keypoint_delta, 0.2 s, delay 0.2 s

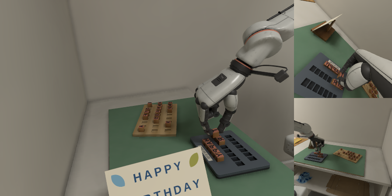R 189 342 608, 4 98 18, -99 7 -13, 4, tips 22 49 176, 23 84 178, 9 64 89, -14 60 80, -31 60 72. Base. Camera 431, -3 34 94, 100 9 0

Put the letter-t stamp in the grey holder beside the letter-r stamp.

R522510479502498505511499505t502518494i503482494m500500500r499501499l501499501 B500500500
